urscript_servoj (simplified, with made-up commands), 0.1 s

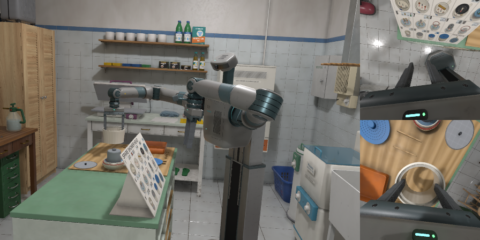R joints 102 76 -101 94 -87 90 -56, 537 -582 166, 0 0 -100, 96 -29 0, 100. L joints 116 58 -92 135 -70 91 -117, 425 254 290, 8 -4 -100, -25 -97 2, 44. Torso joints 735. Base. Camera 1065 1411 640, -45 -87 -18, -89 45 5
right: servoj([1.7869, 1.3306, -1.7693, 1.6333, -1.5231, 1.5742, -0.9830])
right: rq_move(55)
left: servoj([2.0296, 1.0118, -1.6129, 2.3574, -1.2285, 1.5860, -2.0400])
left: rq_move(167)
set_torso([0.735])
set_base([0.000, 0.000, 0.0000])

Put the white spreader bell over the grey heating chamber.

right: servoj([1.8060, 1.2673, -1.7510, 1.6988, -1.4985, 1.6010, -1.2385])
right: rq_move(49)
left: servoj([2.0357, 0.8424, -1.5887, 2.3997, -1.2460, 1.4879, -1.8767])
set_base([0.000, 0.000, -0.0002])
